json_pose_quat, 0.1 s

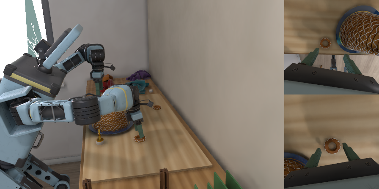R 568 -195 56, 18 2 -98, 12 -99 0, 70. L 388 143 179, -2 1 -100, -20 -98 0, 80. Base. Camera 410 -1366 652, 14 94 -32, 99 -16 -4
{"right": {"position": [0.568, -0.195, 0.056], "rotation": [0.004, -0.994, -0.062, -0.089], "gripper": 0.070}, "left": {"position": [0.388, 0.143, 0.179], "rotation": [0.002, -0.995, 0.101, 0.012], "gripper": 0.080}, "base": [0.000, 0.000, 0.000]}

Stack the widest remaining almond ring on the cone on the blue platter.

{"right": {"position": [0.568, -0.195, 0.055]}, "left": {"position": [0.381, 0.165, 0.131], "rotation": [0.003, -0.993, 0.105, 0.045]}}
